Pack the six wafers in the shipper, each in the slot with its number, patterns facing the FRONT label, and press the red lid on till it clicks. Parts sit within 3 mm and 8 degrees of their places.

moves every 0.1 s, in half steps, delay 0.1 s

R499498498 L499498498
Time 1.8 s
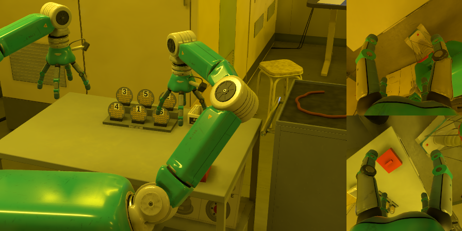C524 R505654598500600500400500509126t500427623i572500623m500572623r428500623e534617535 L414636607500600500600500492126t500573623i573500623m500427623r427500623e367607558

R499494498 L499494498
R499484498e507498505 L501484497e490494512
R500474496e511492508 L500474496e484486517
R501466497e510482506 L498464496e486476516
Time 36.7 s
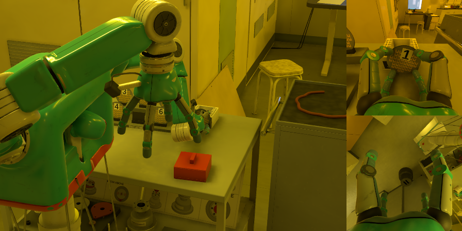C524 R490602460501600500527500596126t500427623i572500623m500572623r428500623e428578437 L523710703534519592571431488059t500535623i539500623m500463623r464500623e492635685

L501506504t500498499i499500500m500505499r505500499
Lt500503500i502500500m500499500r498500500
Lt500507500i503500500m500495500r494500500
Lt500507500i504500500m500494499r493500500
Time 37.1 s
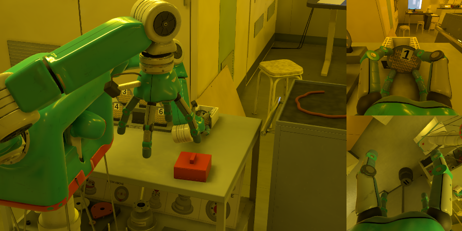C524 R490602460501600500527500596126t500427623i572500623m500572623r428500623e428578437 L524712703534519592571431488060t500537623i539500623m500463623r463500623e492636685

Lm500493500r493500500
L497500500t500502500m500493500r493500500
L497500500500498500500m500492500r493500500
Lm500492500r493500500
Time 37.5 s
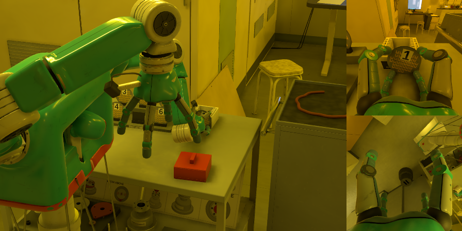C524 R490602460501600500527500596126t500427623i572500623m500572623r428500623e428578437 L524711703534519592571431488069t500542623i543500623m500461623r460500623e492636685

L497500494m500492500r493500500
L496498490
L493494484m500493500r494500500
L492488483
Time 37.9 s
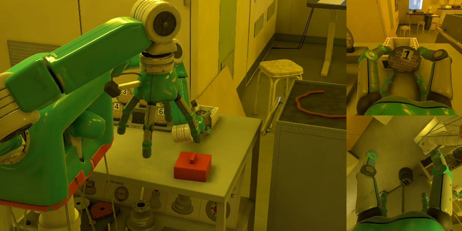C524 R490602460501600500527500596126t500427623i572500623m500572623r428500623e428578437 L523711702534519592571431488073t500543623i543500623m500457623r456500623e492636685

L493478484
L494468489m500502500r502500500
L496466490m500504500r504500500
L494466492m500505500
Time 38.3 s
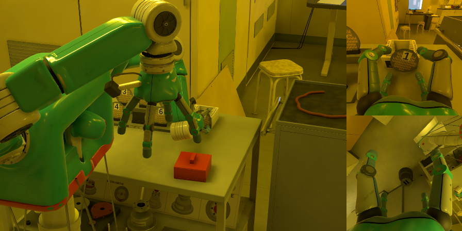C524 R490602460501600500527500596126t500427623i572500623m500572623r428500623e428578437 L522706699534519592571431488076t500543623i543500623m500453623r453500623e492634685

L496478496r503500500
hold
hold
L500486500496500501500t500496500i496500500m500504500r504500500
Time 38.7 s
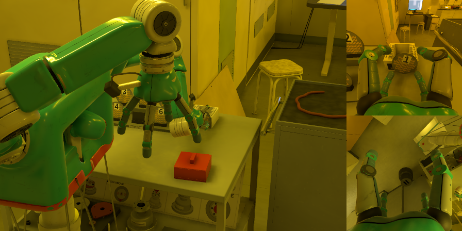C524 R490602460501600500527500596126t500427623i572500623m500572623r428500623e428578437 L522703698534519592571431488073t500543623i543500623m500457623r457500623e491631686

L499472499487498507500t500488500i488500500m500512500r512500500
L500464500473492518500t500488500m500512500r512500500
L503464503458488528500t500488500i488500500m500512500r512500500
L506466506449488534500t500488500i488500500m500512500r512500500
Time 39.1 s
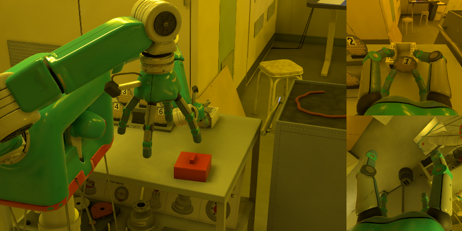C524 R490602460500600500527500596126t500427623i572500623m500572623r428500623e428578437 L522698698527536589578438502052t500532623i533500623m500467623r467500623e488624690

L510470510446490534500t500488500i488500500m500512500r512500500
L516476516445490532500t500489500i488500500m500512500r512500500
L517482517445490532500t500497499i496500498m500505498r505500498
L518486518443492531500t500494497i490500496m500511496r511500496
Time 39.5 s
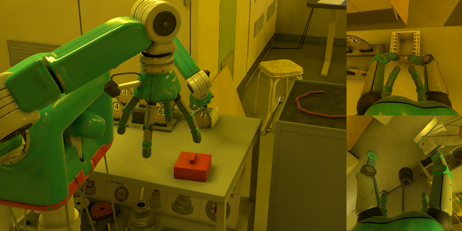C524 R490602460501600500527500596126t500427623i572500623m500572623r428500623e428578437 L524693700505573568590467529025t500518623i520500623m500480624r480500623e475610696

L520488520443494531500t500499500i499500500m500502500r501500500
L518492521442494530500t500496499i494500499m500506498r506500498
L518496521442494527500t500493498i491500497m500509496r509500496
L520500523445494524500t500501501i500500501m500499501r500500501
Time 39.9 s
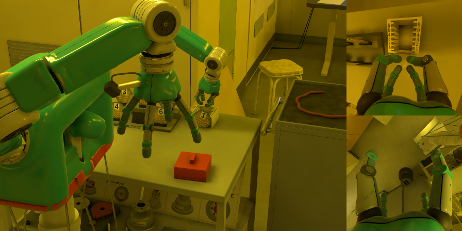C524 R490602460501600500527500596126t500427623i572500623m500572623r428500623e428578437 L528692704482593531591504541016t500515622i515500621m500486621r485500621e473608697

L518502524449496523500t500500501i500500501m500500501r500500501e552530476
L513508518460498517500t500504502i505500503m500494503r495500503e551532475
L506512511473498510500t500502501r497500502
L499510507486498506500
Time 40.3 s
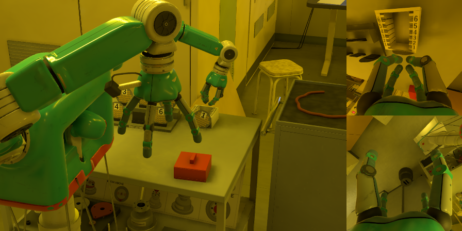C524 R490602460501600500527500596126t500427623i572500623m500572623r428500623e428578437 L531694707467594497587531538016t500515623i515500622m500486622r486500622e483614692

L497504503m500499501
hold
hold
L497504500
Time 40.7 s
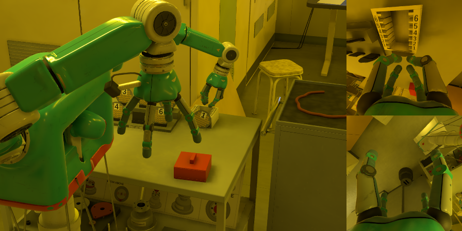C524 R490602460501600500527500596126t500427623i572500623m500572623r428500623e428578437 L531695707466594493586534538019t500516623i516500623m500484623r484500623e485617691

L492514500
L486528497499500499500
L483534497t500496500i496500500m500504500r504500500
L486528497t500495500m500505500r505500500
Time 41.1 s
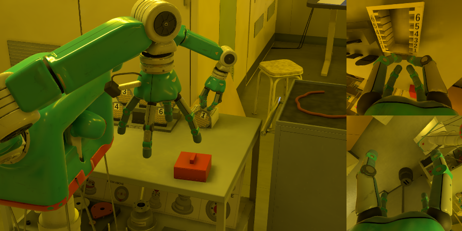C524 R490602460501600500527500596126t500427623i572500623m500572623r428500623e428578437 L529700707466594493586534537019t500516623i516500623m500484623r484500623e485618692

L490520499t500495500i495500500m500505500r505500500
Lt500495500i495500500m500506500r505500500
Lt500495500i495500500m500505500r505500500
Lt500495500i495500500m500506500r506500500
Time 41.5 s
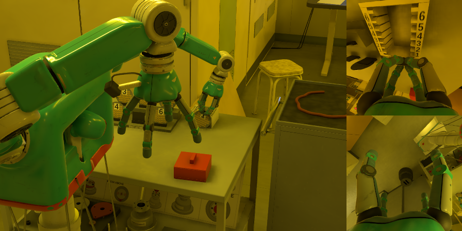C524 R490602460501600500527500596126t500427623i572500623m500572623r428500623e428578437 L528704707466594493586534537007t500510623i511500623m500490624r490500624e484619692

Lt500499500i495500500m500506500r506500500
L499496501t500501499i494500499m500501499r501500499
L499484501t500495497i493500496m500508495r508500495
L497464500501500499500t500489494i488500492m500513491r514500491
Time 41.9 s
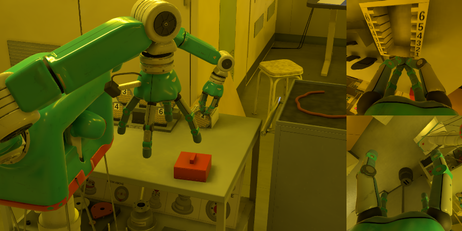C524 R490602460501600500527500596126t500427623i572500623m500572623r428500623e428578437 L528703707466594493586534537005t500509623i508500625m500492625r491500624e484619692

L497436500503500492500t500486493i484500489m500518489r518500489
L493414504503498483500t500488493i484500489
L483414514507496467500t500489494
L474428523511496455500
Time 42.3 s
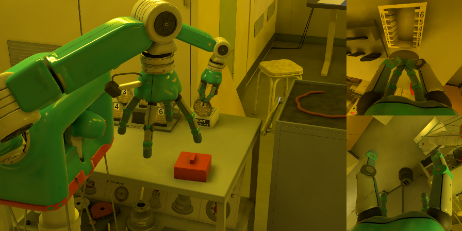C524 R490602460500600500527500596126t500427623i572500623m500572623r428500623e428578437 L527689708476597495589524539000t500507623i507500623m500493623r493500623e477611696

L476456521509496463500
L483484517506498480500
hold
L500500503
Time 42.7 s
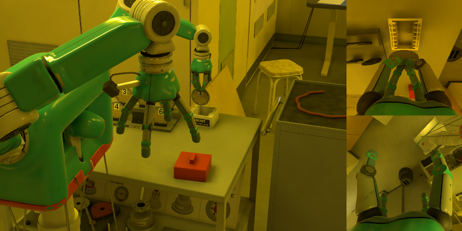C524 R489602460501600500527500596126t500427623i572500623m500572623r428500623e428578437 L523681712498600501591501541000t500507623i507500623m500493623r493500623e458603701

L497500500499500499500
L496498501
L497498500500500500500
hold
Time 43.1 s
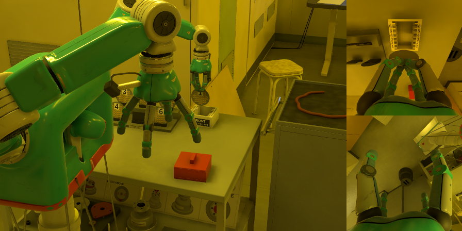C524 R489602460501600500527500596126t500427623i572500623m500572623r428500623e428578437 L523682712499600500591501541000t500507623i507500623m500493623r493500623e457603702

L501508499
L501518501497500500500
L500534503
L499546501497498500500
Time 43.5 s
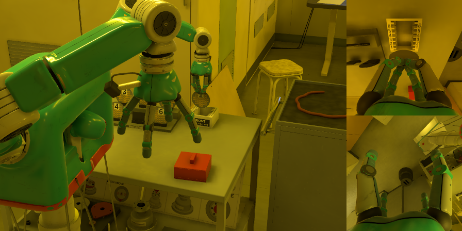C524 R490602460501600500527500596126t500427623i572500623m500572623r428500623e428578437 L524685712499600499591501541000t500507623i507500623m500493623r493500623e458603701

L500550500
L500546500
L499540499
L499534501t500492495i488501493m500513493r513501493
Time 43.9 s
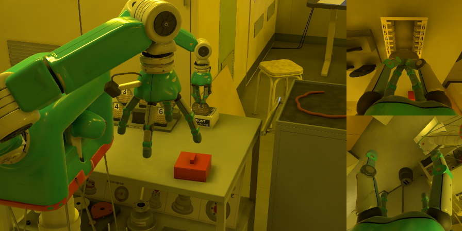C524 R490602460501600500527500596126t500427623i572500623m500572623r428500623e428578437 L524696712498600498591502542000t500507623i507500623m500493623r493500623e462606701

L499526501t500497499i496500498m500504498r504500498
L497520500t500501500i501500500m500499500r499500500
L499510499t500502500i502500500m500498500r498500500
Lt500503499i503500499m500497499r497500499
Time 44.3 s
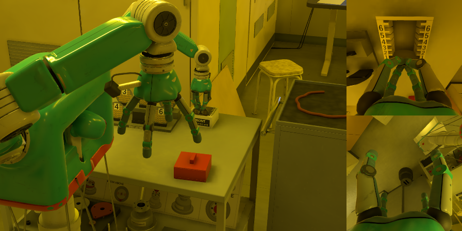C524 R490602460501600500527500596126t500427623i572500623m500572623r428500623e428578437 L524702712498600498591502542003t500508623i509500623m500492624r492500624e465608700

Lt500504499i504500499m500496499r496500499
hold
Lt500502500m500497500r497500500
L499496501i501500501
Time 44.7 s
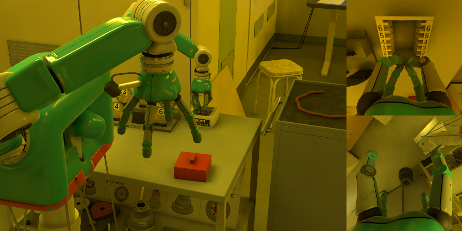C524 R490602460501600500527500596126t500427623i572500623m500572623r428500623e428578437 L524702712499600498591502542011t500512622i512500622m500488623r488500623e465608700

L499484501t500501501
L496466501t500504500i504500500m500496500r496500500
L483446506497500500500t500504500i503500500m500497500r497500500
L466434514496500501500t500503500i503500500
